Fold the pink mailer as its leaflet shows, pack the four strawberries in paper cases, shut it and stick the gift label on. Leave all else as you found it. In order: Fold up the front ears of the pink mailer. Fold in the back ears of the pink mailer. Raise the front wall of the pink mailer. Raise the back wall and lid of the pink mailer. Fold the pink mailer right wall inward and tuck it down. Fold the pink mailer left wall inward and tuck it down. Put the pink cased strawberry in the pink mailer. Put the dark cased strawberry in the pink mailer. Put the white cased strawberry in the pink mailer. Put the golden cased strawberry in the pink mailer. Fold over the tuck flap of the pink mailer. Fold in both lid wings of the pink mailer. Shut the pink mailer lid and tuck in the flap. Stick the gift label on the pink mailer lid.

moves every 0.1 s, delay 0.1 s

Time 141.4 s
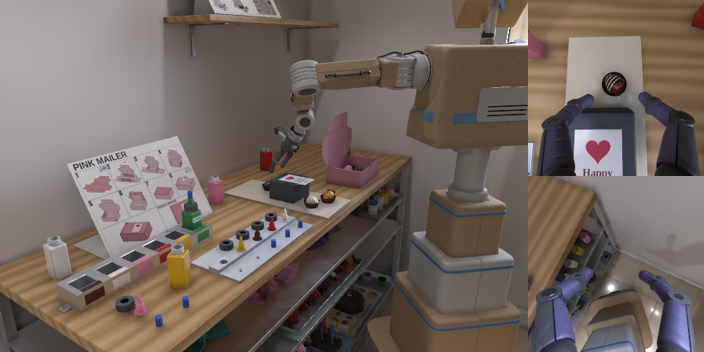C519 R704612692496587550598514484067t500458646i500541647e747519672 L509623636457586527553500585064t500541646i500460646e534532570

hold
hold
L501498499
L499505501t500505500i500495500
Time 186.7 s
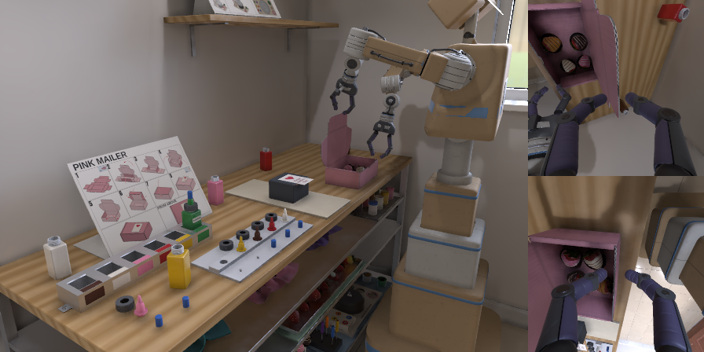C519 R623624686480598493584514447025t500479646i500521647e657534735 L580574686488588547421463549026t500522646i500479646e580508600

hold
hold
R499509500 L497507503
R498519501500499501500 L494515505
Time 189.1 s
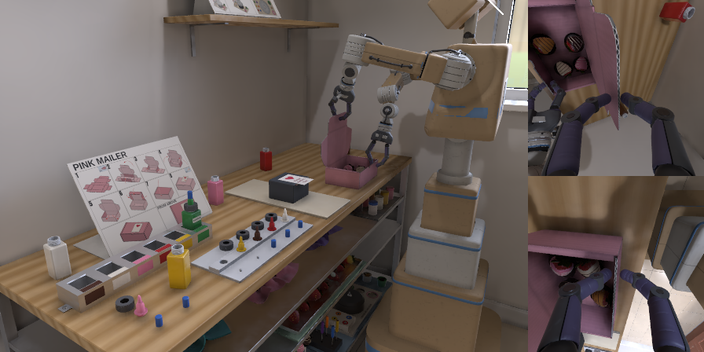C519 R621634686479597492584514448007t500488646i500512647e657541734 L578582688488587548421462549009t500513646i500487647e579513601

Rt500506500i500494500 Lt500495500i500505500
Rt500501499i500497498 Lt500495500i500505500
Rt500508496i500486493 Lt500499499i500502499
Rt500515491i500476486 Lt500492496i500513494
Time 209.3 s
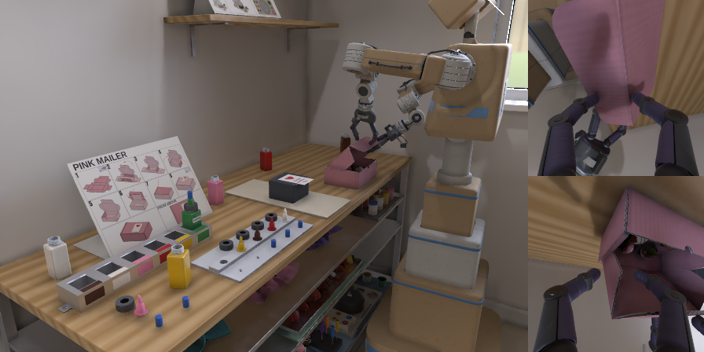C519 R616620697424562518480504402046t500469646i500532646e669563737 L604605674508595531424486564047t500531646i500468646e580520605

Ri500496500
R502498497500499500500i500497500 Li500500501
R509495491504494502500
R517491485509489504500i500499500e514513504
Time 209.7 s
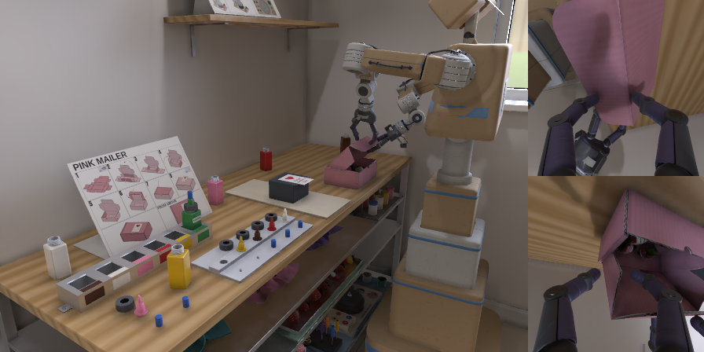C519 R617620696422561516484506402043t500469646i500529647e669563737 L604605674508595531424486564047t500531646i500468647e580520605

R521491486511488503500i500501500e511506506 Li500501500
R518492493509488500500i500502500e500490507
R510494502505491494500e493473512
R504497509500494488500e482452512
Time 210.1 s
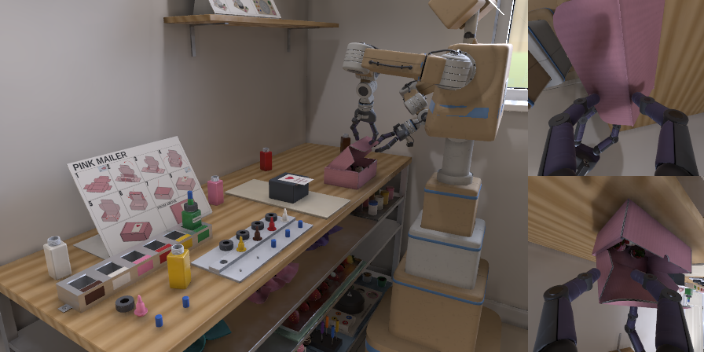C519 R624617693421560511499518402044t500469646i500530647e672561740 L604605674508595531424486564046t500531646i500469647e580520605

R502499513498497485500e469426506
R502499514499498487500e474418503 Li500501500
R500498513499499489500e492439507
R499497511498499491500 Li500502499
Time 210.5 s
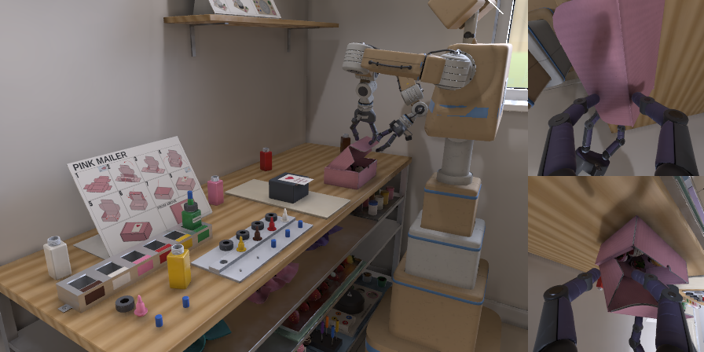C519 R624618699432573508505516401044t500469646i500530647e664535743 L604605674508595531424486564046t500531646i500469647e580520605

R499497511498498490500e518483516
R498498515498497486500e520485517
R497499519498496483500
R496498519501493485500 Li500501500
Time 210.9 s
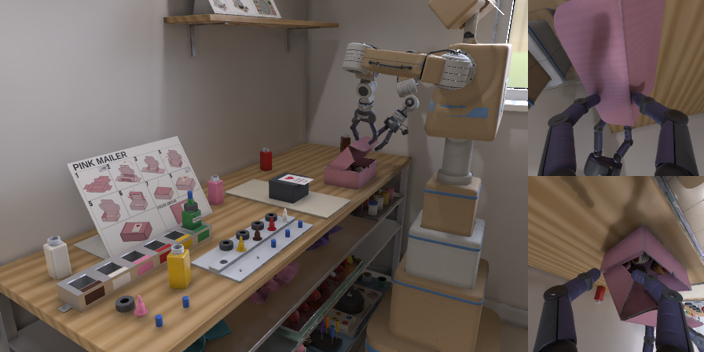C519 R624618706446584503512511401044t500469646i500530647e671527749 L604605674508595531424486564045t500531646i500470646e580520605

R495498516504489489500
R495499514506485492500
R495499512507483494500
R494498511508482495500 Li500501501
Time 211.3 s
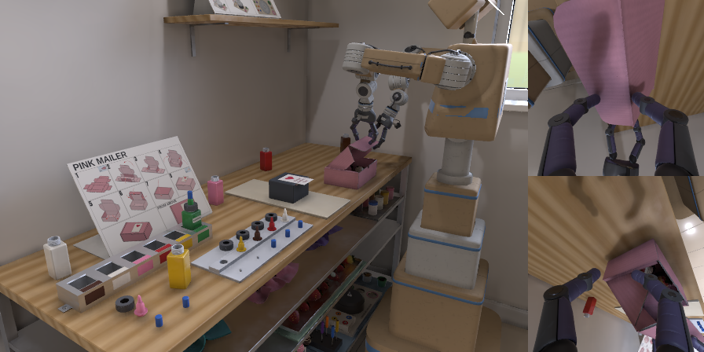C519 R622618712457590500532516407044t500469646i500530647e674523751 L604605674508595531424486564045t500531646i500469646e580520605

R493498511508482495500
R493498511508483495500
R493498511508483495500
R492498511509482495500e496499497
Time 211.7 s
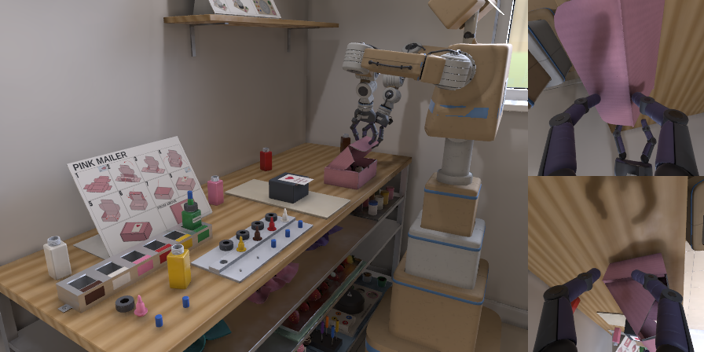C519 R619618717464593501556522420044t500469646i500530647e673520750 L604605674508595531424486564045t500531646i500470647e580519605

R492498511509482495500
R493499511508483495500
R493498511508483496500
R492498511508482496500
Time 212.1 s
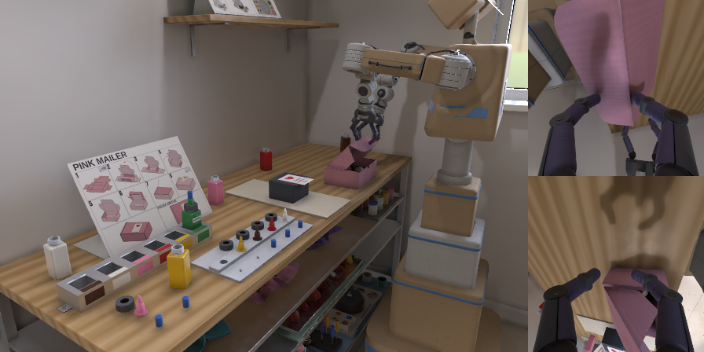C519 R615618722470595503576526440044t500469646i500530647e671519748 L604605674508595531424486564045t500531646i500470647e580520605

R492498511508482495500e493502495
R493498510508483495500e491505494
R493499509509483495500e489500491
R492499508509482495500 Li500500499
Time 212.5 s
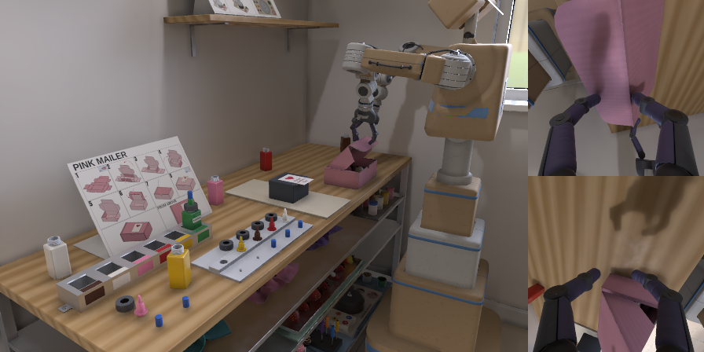C519 R612618727475597507590526464044t500469646i500530647e667519746 L604605674508595531424486564045t500531646i500470647e580519605

R492499507508482495500e489500490
R492498506508483496500e490506492
R493499504508483496500e488503489 Li500499500
R493499502508483495500e486500486
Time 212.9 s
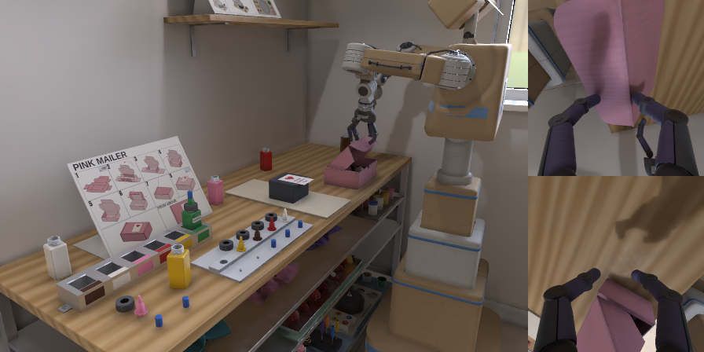C519 R609619730479597512597522491044t500469646i500530647e663519742 L604605674508595531424486564045t500531646i500470646e580519605

R492500500508482496500e487503487
R488501498506482499500e490504490
R485502495504481501500e494510495
R482503488502480503500e496512497 Li500499501
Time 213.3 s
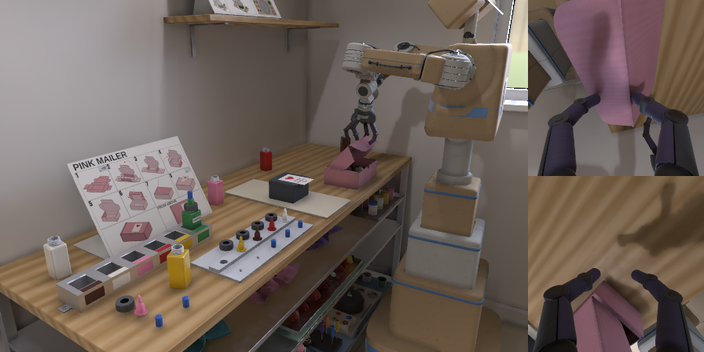C519 R603619730478596515596519519044t500469646i500530647e659521738 L604605674508595531424486564045t500531646i500470646e580519605

R482504482502481504500e495510495
R481505477501481505500
R480505474501481505500
R479505472501480504500
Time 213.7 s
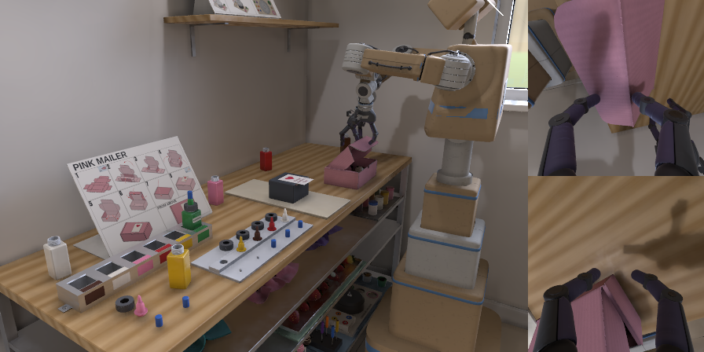C519 R595622721469595510586523545044t500469646i500530647e657524735 L604605674508595531424486564046t500531646i500469647e580520605

R480505472501481504500
R480506472501480505500
R481506473501481505500
R481505473501481504500e492515487
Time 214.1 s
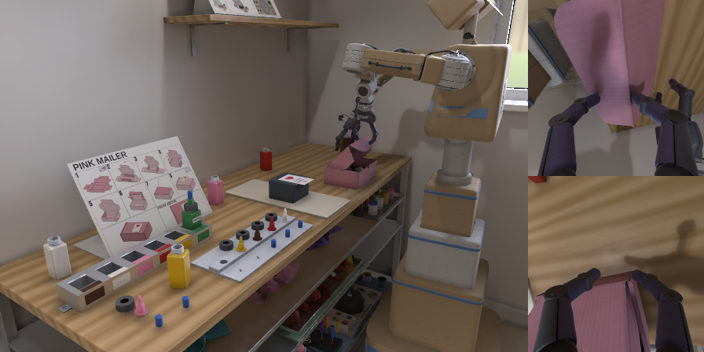C519 R586625710463593502569527568044t500469646i500530647e652527729 L604605674508595531424486564045t500531646i500469647e580520605

R480505472501481504500
R480506473501481505500
R481505475500481505500 Li500501500
R489502484500488503500
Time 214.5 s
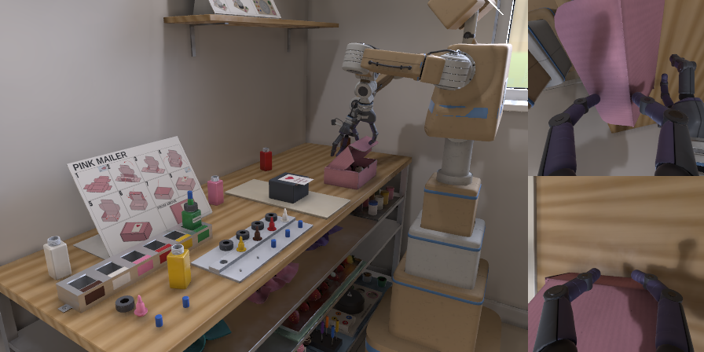C519 R577628699458591492546529584044t500469646i500530647e649533723 L604605674508595531424486564046t500531646i500469647e580520605

R496500493
hold
hold
hold
hold
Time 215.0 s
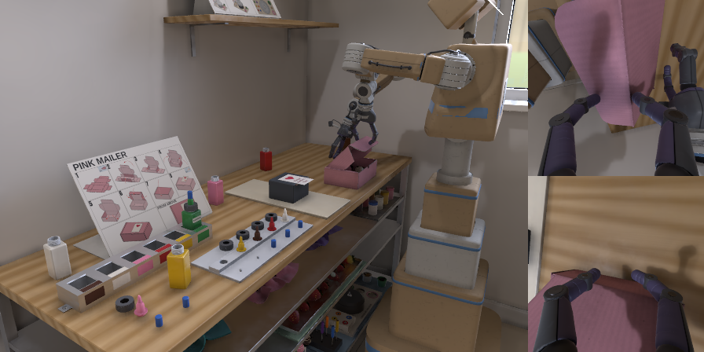C519 R576628697458590490542529586044t500469646i500530647e648533722 L604605674508595531424486564045t500531646i500469647e580520605

R504508496
R506518493500499500500
R508518493e501520498
R507511495e503516501 L501500499501500501500
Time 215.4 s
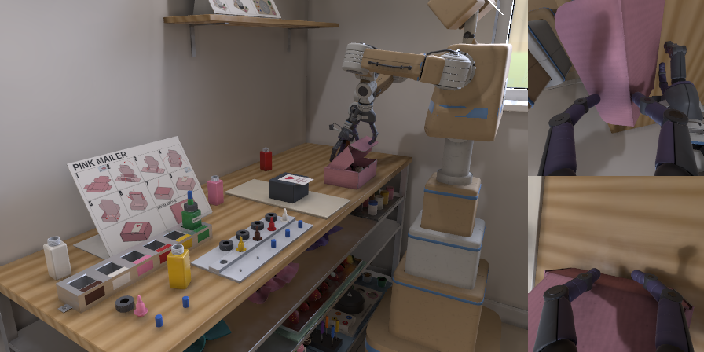C519 R577634695458590490542529586044t500469646i500530647e649538721 L604605674508595531424486564045t500531646i500469647e580520605

R505504497 L502504497504500507500
L504508495508500513500
L504512494510500515500
L502514496509499514500
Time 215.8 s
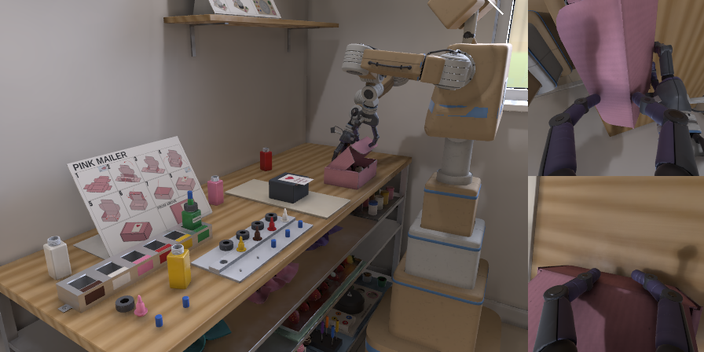C519 R578635694458590490542529586044t500469646i500530647e649540722 L604608673495592540427469562045t500532646i500470647e580521605

L496516501504499507500
Rt500499501 L491517506499500499500
L488517507496500493500t500499500
L490517506496500492500
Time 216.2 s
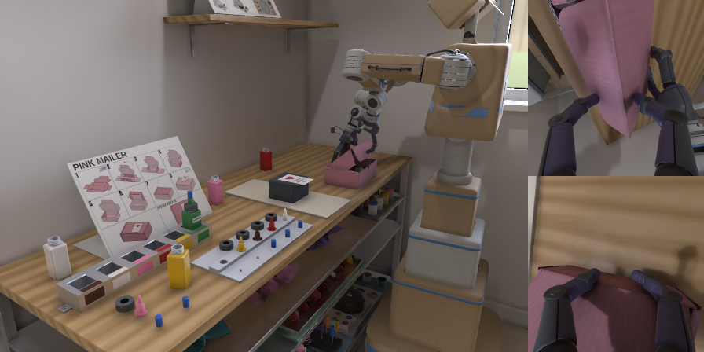C519 R578635694458590490542529586045t500469646i500530647e649540722 L601615675493591540427468561047t500532646i500468647e580527606

L495517503499500497500i500502499
L501516499502500504500i500503499
L505514496505500509500t500498499i500503499
Ri500501499 L507512495507500511500t500495499i500509499
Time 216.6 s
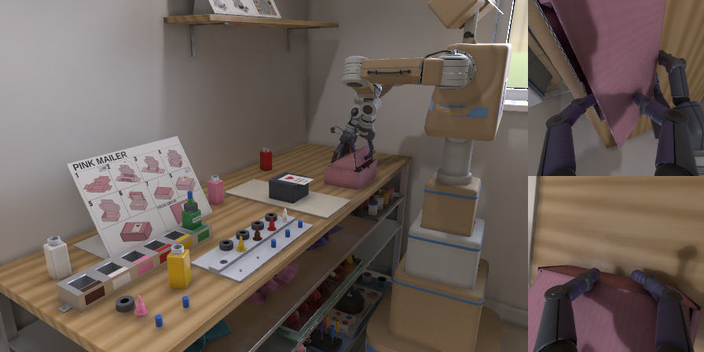C519 R578635694458590490542529586045t500469647i500530647e649540722 L601621675491590542428465560049t500531646i500465646e580532606

Rt500500499 L506508496505500508500t500494499i500511499
L503503498
Lt500493499i500509499
hold
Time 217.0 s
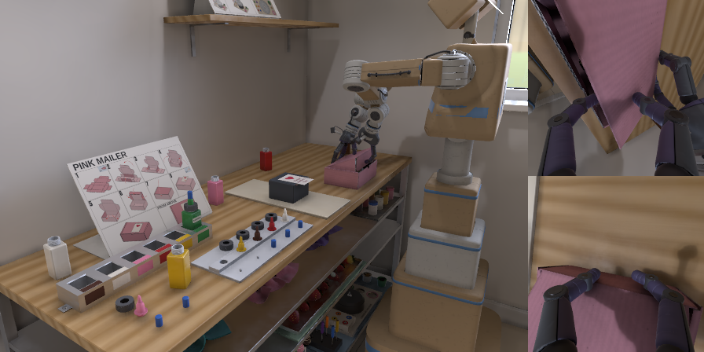C519 R578635694458590490542529586045t500469646i500531646e649540721 L602623674485588546431458559047t500531646i500468647e581534607

hold
Ri500499500 L506499496496500493500t500495499i500506499e499495499
Rt500504499i500494499 L509499493492501487500t500498500i500502500
Rt500508499i500489498 L510504493492501487500t500501500i500499500
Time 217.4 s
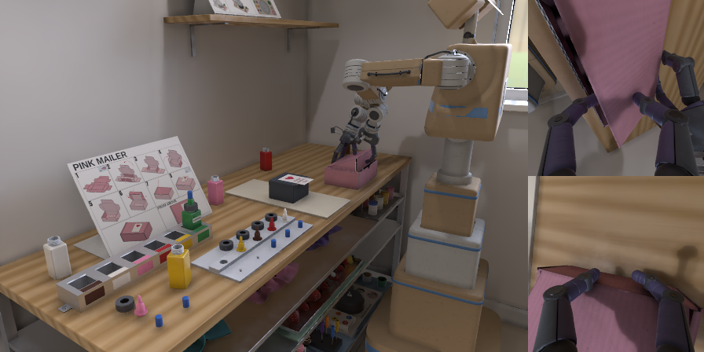C519 R578635694458590489542529586043t500470645i500529646e649540722 L603623673493591541428467561049t500533646i500467647e580532606

R501498500t500499501i500501501 L508510494494500491500t500502500i500497500
L508515495496500494500t500502500i500496500
Rt500495501 L506515496497500495500t500504500i500495500
L505512497497500497500t500503500
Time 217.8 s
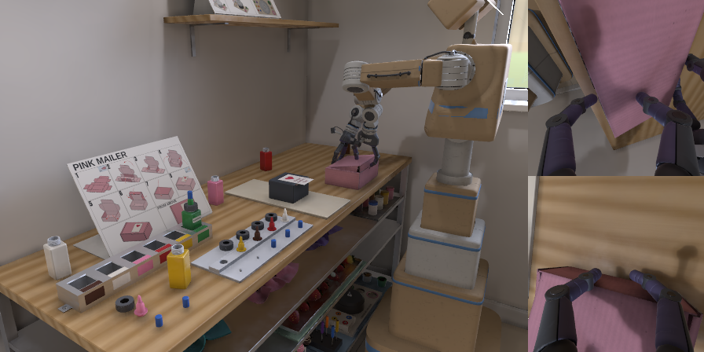C519 R578635694458590490542529586043t500469646i500529647e649540722 L606629671502593535425478562059t500539646i500463647e580536606

L503508499498500498500
L502505499t500501500
hold
hold
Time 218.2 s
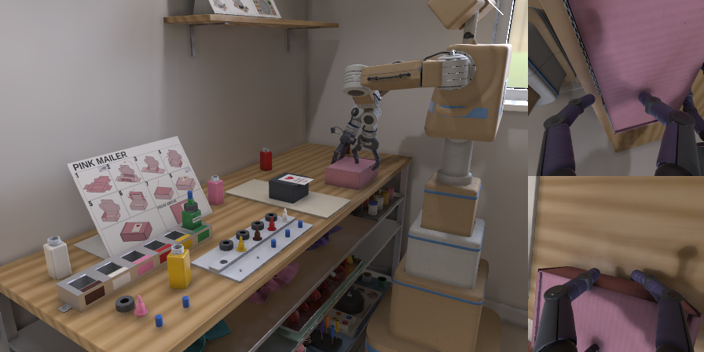C519 R578635694458590490542529586044t500469646i500530647e649540722 L607631671504594534425480563063t500541646i500461647e581538606

hold
R501481499 L500482500t500488500i500512500
R502464500 L498466497500500500500
R508455504501502500500 L490462487502500502500t500488500i500512500
R516459507502505500500 L482471475504500504500t500496499i500506499
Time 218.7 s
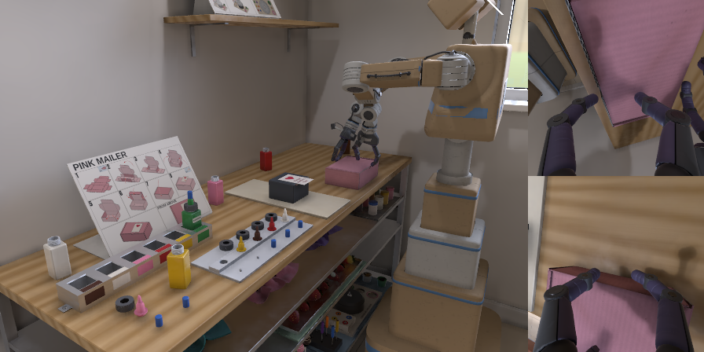C519 R579626695458590490542529586044t500469646i500530647e650532725 L606623670504594534425480563044t500531646i500470647e578531603

R528467512504509500500 L474481465506500505500t500485496i500522493
R539478517506512500500 L470489461506499505500t500495499i500507498e482493448
R545485521507514500500 L467492458506499505500t500486496i500518494e485496441
R546490522508515501500 L468493459506499505500t500504502i500491503e490499439
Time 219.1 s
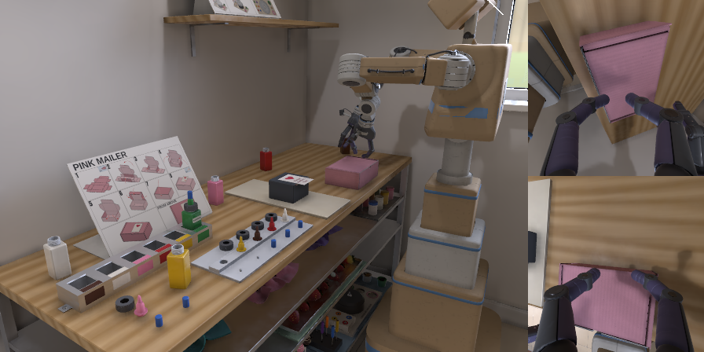C519 R591614701456590501553525581044t500469646i500530647e656522734 L594616656497591542426470560019t500520644i500485643e571527582

R549496524508516501500 L468494458506499506500e496504435
R549499524508516500500 L468494459507499506500i500488504e502504433
R548502523508516500500 L468495459507499506500
R545504521508514500500 L468497459507499506500
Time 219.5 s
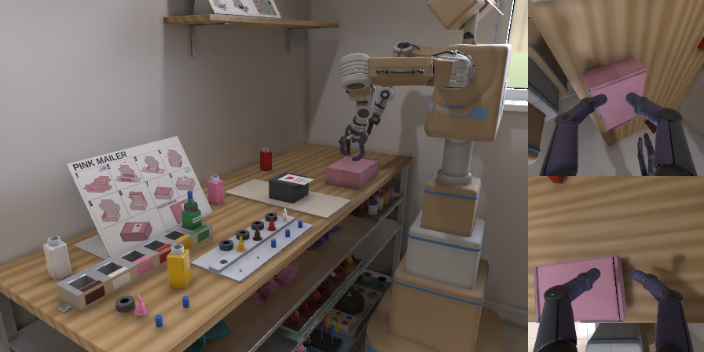C519 R610613711457588520569518570044t500469646i500530647e658519736 L580613639489586550428458556030t500524646i500477646e572528554

R529503514505509500500 L468499459506499506500
R512501506 L468501460506500506500
L468502460506500506500
L468502459507499506500
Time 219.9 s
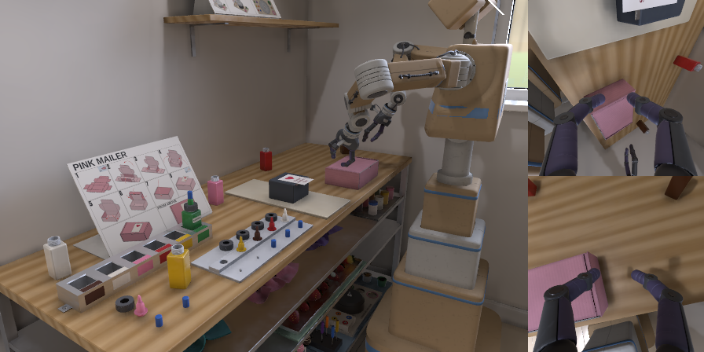C519 R620614716459586529576515564044t500469646i500530647e658520735 L567613622482580557431448551031t500524646i500476647e582532530

L468502459507499506500
L469502460507499506500
L469503461506499506500
L470502462506499506500
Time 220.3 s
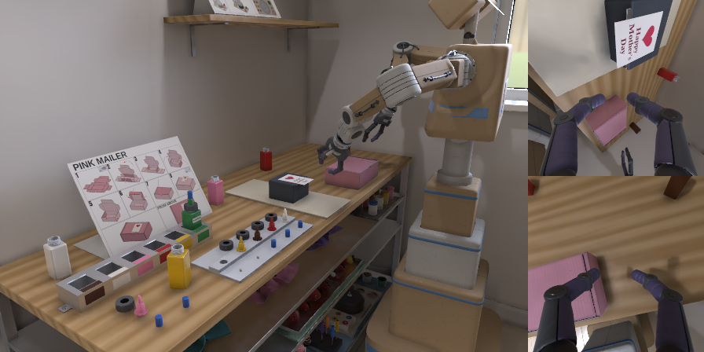C519 R620614716459587529576514563044t500469646i500530647e657520735 L553615605475572565435438544031t500524646i500476647e593534517

L482501476
L494499491
hold
hold
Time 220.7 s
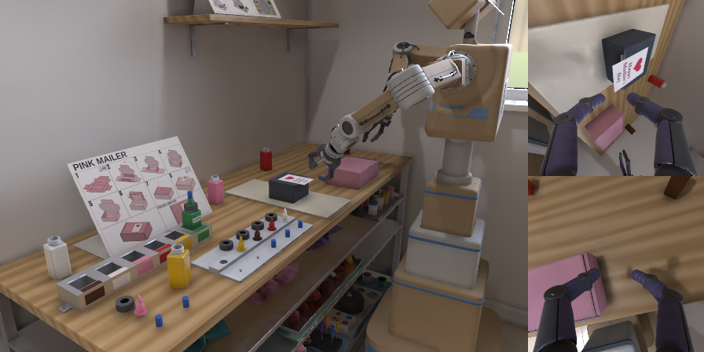C519 R620614716459587529576514563044t500469646i500530647e657520735 L546616597472568567438434541031t500524646i500476647e595534514

hold
hold
L502499501
L502499502
hold
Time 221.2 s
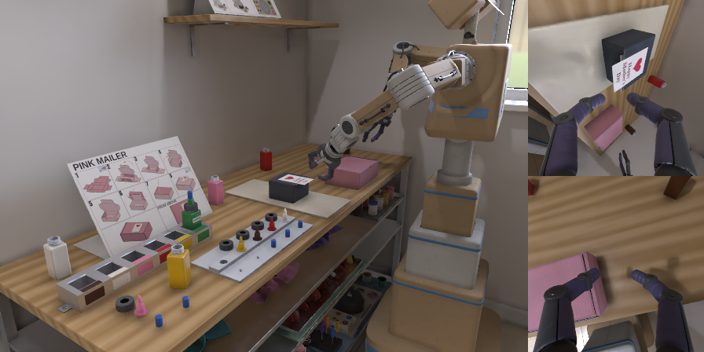C519 R620614716459587529576514563044t500469646i500530647e657520735 L546616597472568567438434541031t500524646i500476647e595534515

hold
hold
L499508509501500501500
L495518517
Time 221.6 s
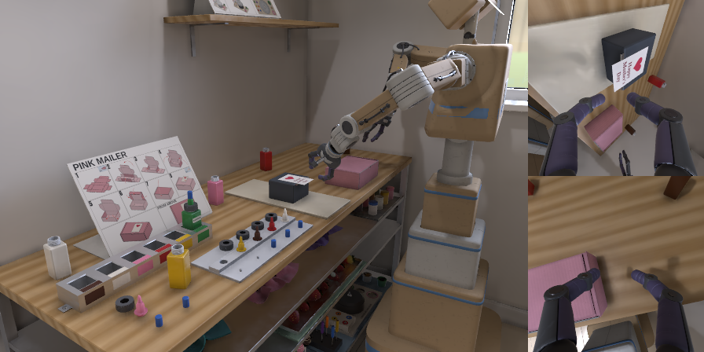C519 R620614716459587529576514563044t500469646i500530647e657520735 L546617598471568568438433541031t500524646i500476647e594535516

L493523522
L492521522
L493515517
L492508511
